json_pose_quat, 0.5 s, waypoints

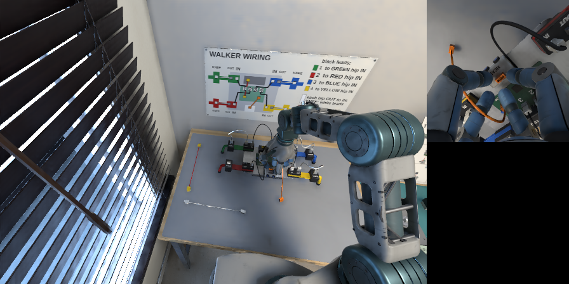R 541 16 110, 0 -2 -100, 100 6 0, 18, tips 0 -24 157, 30 0 158, 0 14 158, -20 0 158. Base. Camera 17 178 806, 65 13 -75, 19 -98 0
{"arm": {"position": [0.541, 0.016, 0.110], "rotation": [0.005, 0.687, 0.727, -0.006], "gripper": 0.018, "thumb": [0.000, -0.024, 0.157], "index": [0.030, 0.000, 0.158], "middle": [0.000, 0.014, 0.158], "ring": [-0.020, 0.000, 0.158]}, "base": [0.000, 0.000, 0.000]}

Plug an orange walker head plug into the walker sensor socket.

{"arm": {"position": [0.530, 0.024, 0.111], "rotation": [0.004, 0.687, 0.727, -0.006], "gripper": 0.019, "thumb": [0.000, -0.024, 0.158]}}
